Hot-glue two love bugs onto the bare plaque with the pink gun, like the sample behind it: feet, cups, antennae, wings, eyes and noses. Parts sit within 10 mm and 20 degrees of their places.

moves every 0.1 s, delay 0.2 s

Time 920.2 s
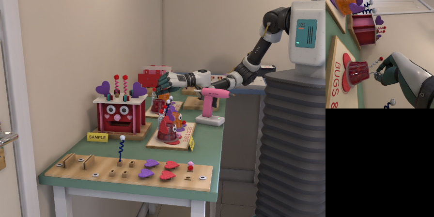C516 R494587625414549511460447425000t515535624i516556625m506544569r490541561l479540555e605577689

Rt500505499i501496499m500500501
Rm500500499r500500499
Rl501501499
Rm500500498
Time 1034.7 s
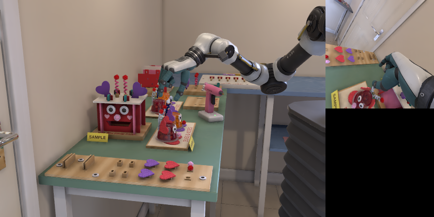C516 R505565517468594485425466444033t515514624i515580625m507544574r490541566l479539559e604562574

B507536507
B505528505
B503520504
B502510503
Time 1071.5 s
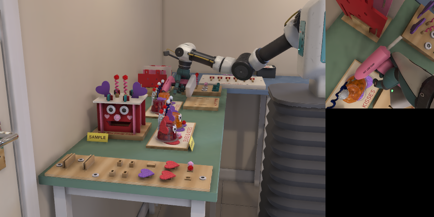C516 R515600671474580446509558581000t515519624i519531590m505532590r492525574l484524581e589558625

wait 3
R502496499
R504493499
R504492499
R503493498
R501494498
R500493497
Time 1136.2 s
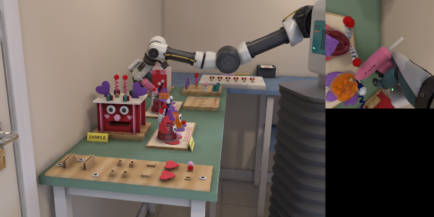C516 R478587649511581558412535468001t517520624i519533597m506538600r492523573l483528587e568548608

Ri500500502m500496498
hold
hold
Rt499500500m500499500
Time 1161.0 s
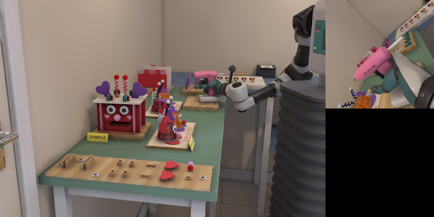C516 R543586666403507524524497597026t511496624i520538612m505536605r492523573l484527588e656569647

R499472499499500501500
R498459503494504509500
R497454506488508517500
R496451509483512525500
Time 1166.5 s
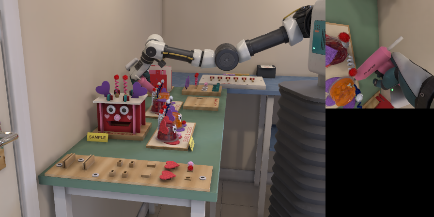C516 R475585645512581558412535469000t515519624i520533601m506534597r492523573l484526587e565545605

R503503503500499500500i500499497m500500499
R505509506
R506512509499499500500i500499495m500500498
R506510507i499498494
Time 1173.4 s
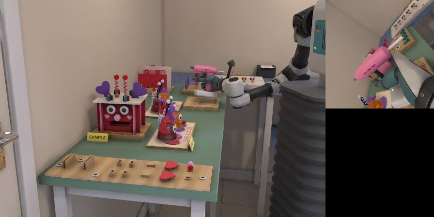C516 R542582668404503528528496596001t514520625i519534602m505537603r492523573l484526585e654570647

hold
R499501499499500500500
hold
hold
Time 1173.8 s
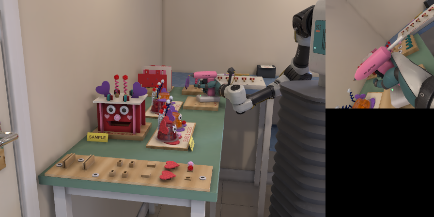C516 R542586667404505527526490596001t514520625i519534602m505537603r492523573l484526585e655571646

Rt500501500r500500497l504499496
Rt500501500r500500499l501500499
Rt500498500i500501500m500501500r500501501l498501500
Rt500496500i500503501m500504501r500503501l498502501
Rt500492500i501510507m500510505r499507508l495507506
Rt501476500i502533521m500536518r495539538l491538523
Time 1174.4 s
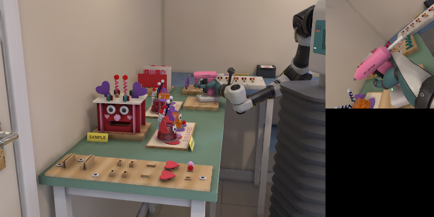C516 R542586668404505527526490596003t514518625i519534602m505537603r493523575l481527586e655571646

R505499498t500473499i501536520m499539518r493569542l496552523
R524496492t502477497i501538513m499529512r495559530l497545513
R543493486t501492498i500525503m499521504r500526509l498527500
R554490483t500505501i500516501m500514502r502506501l499513498
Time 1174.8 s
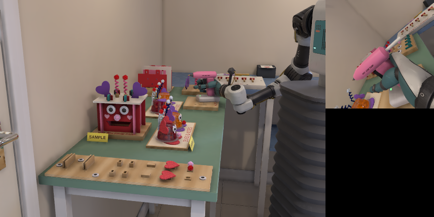C516 R544586668404505527526491596064t514493624i521569623m505574622r487575619l474571611e655571646

R550490485t499512501i500508500r501502501l499507499
R531493490t500511501i500504500m500504501r500504500l499505499
Rt500507500i500502500l499504499
Ri500502500r500502500
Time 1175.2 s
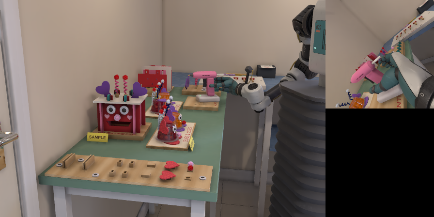C516 R563583662404505527526491596079t515497624i521590625m504591625r488591622l473590609e667561651

R498499499r500501500l500502499
hold
Rt500499500i499501500m500498499
Rt500496500i498505500m500483494r500489499l500497501
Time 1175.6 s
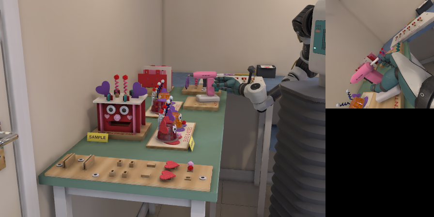C516 R563583662404505527527491596076t515502624i521592625m504592626r487593622l472593608e669559651

Rt500491500i496510500m500464480r501467488l502480502
Rt500489499i495511499m502458459r502452465l506451488
Rt500491498i496507498m502472458r502462451l507449461
Rl504471454
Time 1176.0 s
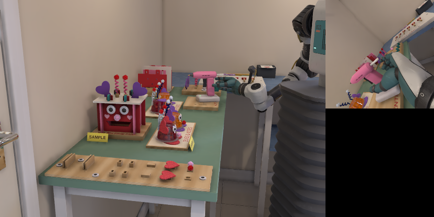C516 R564583662404505527527491596072t515494625i518601625m504563611r488567614l474579610e669559651

Rr501497483l500495470
Rt500499500m500499497l499503489
Rm500500498r500500498l500501496
R501499495497501501500t500513501i500493500r500501496l501500496
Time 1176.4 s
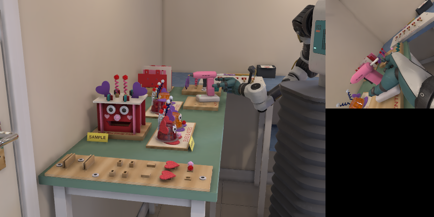C516 R564583662404505527527491596070t515488623i515602625m506544576r490540570l478539563e669559651

R507501479485505504500t500517501i500489500
R510503461469509508500t500514501i500489500
R502504447454509512500t500512500i500489500
R484504444445505516500t500513500i500487500
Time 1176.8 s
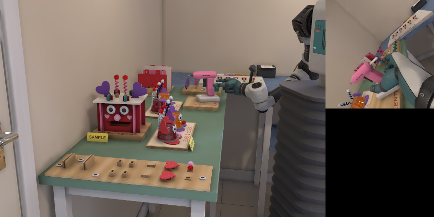C516 R565584658405505530530503595052t515501624i515592625m506544574r490540566l479539560e671562648

R457509447440501516500t500511500i500488500
R436513453439497514500t500511500i500488500
R420514455442495509500t500509500i500488500
R415514456446494504500t500509500i500495500
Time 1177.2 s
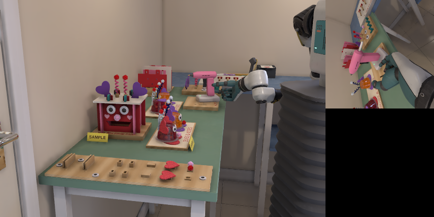C516 R554587636405510530527577558029t515516624i515576625m506544574r490541566l479539559e665586614

R411511456450494499500t500504500i500495500
R412509459455494495500t500503500
R425505472468495495500i500497499
R445502488t501511497i501489497m500500498r500500498l500501499
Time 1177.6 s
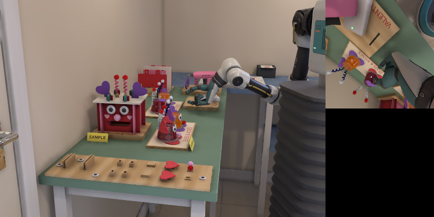C516 R521592619403522512522597500017t515524625i515569626m506544574r490541566l479539559e632589614

R468501500495499498500t500502500i500498500m500500501r500499500l500501500
R483500503t500507499i500493499m500500499r500500499l500500499
R493499502t499496501i499505501
R498499501m500500501r500500501l500500501
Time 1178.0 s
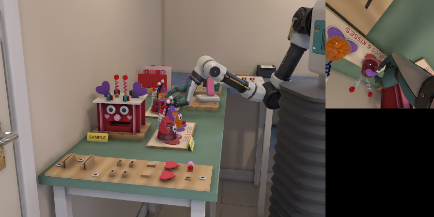C516 R505593615404526506525596486009t515529624i516563625m506543574r490540566l479539559e617587614

Rr500500501l500500501
Rm500500501
hold
hold
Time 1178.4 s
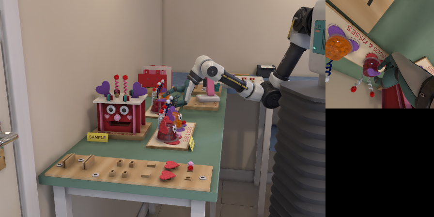C516 R504594616404527506526596486014t515527624i515567625m506544574r490540566l478539559e615586614

hold
R500499499
hold
R500499499
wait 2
R501499499t501505500i500497500
R501500498
Rt500505500i500496500
Rt500504500i500496500
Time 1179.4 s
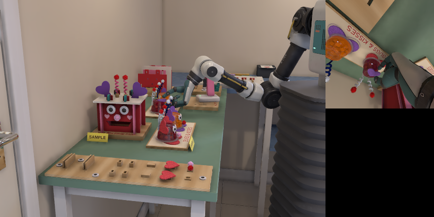C516 R504594616404527506526596486011t515529624i515565625m506544574r490540566l478539559e615586614

Rt500503500i500496500
Rt500504500i500496500
Rt500504500i501496500
Rt500504500i501496500
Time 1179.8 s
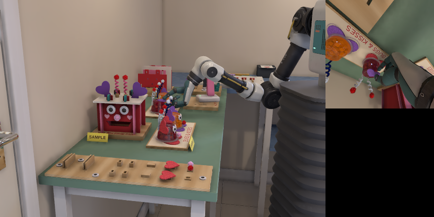C516 R504594615404527506526596486003t515534624i516560625m506544574r490540566l478539559e615586613

R500497499t500504500i501496500
R501495499t500504500i500496500
R505490499t500504500i500496500
R508486499498501500500i500495500
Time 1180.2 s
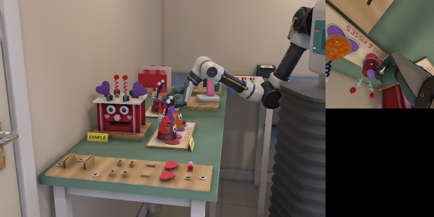C516 R504594615404527506526596486000t515538624i516557626m506544574r490540566l478539559e615586613

R509486502491509503500t500503499i501497499
R506489506482519506500t500507497i501493497m500500498r500500498l500500498
R503493511472529509500t501512495i502489495m500500497r500500497l501500497
R500494514466535511500t501513495i501492496m500500497r500500497
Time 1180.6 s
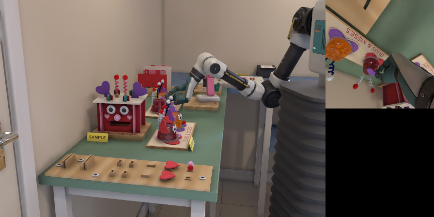C516 R506590616404525511523595478000t515539625i517553626m506544574r490540566l478539559e616586615

R498496517461539513500i501494496m500500497r500500497l501501497
R496496518458541514500t501512496i501495497m500500497r500500497
R495497519456539514500t502512496i502493496m500500497r500500497l500500498
R494496521457538514500t502510497i502491496m500500497r500500497l500500498
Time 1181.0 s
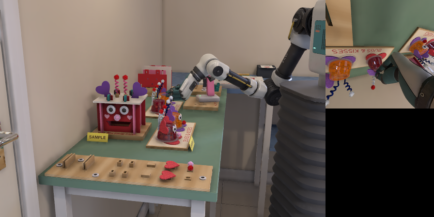C516 R506588623413524543489575435000t515540624i516552626m506544570r490540562l479540555e621585622

R493497523458536514500
R492497523460534514500t501508497m500500497r500501497l500501498
R491499523464530513500
R490499522470525511500i501490496m500500497l500501498
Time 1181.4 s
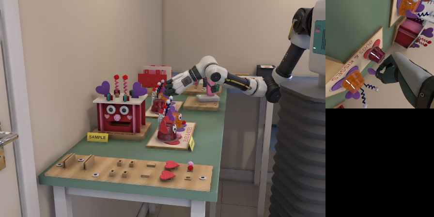C516 R504588633434542563443527422000t515542624i517554625m506544567r490540559l479540553e623583627

R490501520480516508500m500501498r499501499
R491502517
R495502512
R498500507m500500499r500502499l500501500
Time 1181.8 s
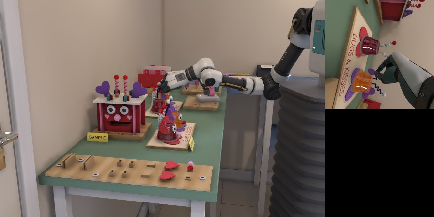C516 R500590642446557562421493439000t515541624i517554625m506545563r490541557l478541551e621580631

R501499503
R501498501
hold
hold
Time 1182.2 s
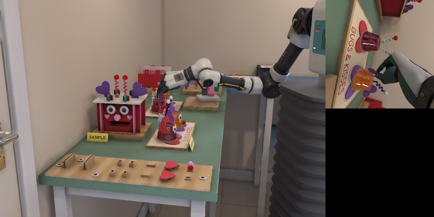C516 R500590644446556562421493438000t515541624i516554625m506545563r490543556l478542551e621579633

Rt501508497i501492497
R500498498503500497500t501505498i501494498
R499498497506500494500t501504499i501496499m500500501r500500501l501499501
R499498497506500494500t501503500i501497499m500500502r500499502
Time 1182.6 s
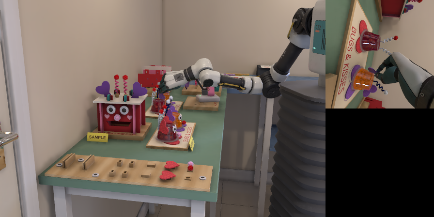C516 R500590644446556563421494438000t515541624i516554625m506545563r490543556l478542551e621579633

Rt500502499m500499503r500499503l501499502
R501499499t500502499i500498499m500499504r500499503l500499503
Rm500499504r500499503
Rt500502500i500499500m500500503l500499502
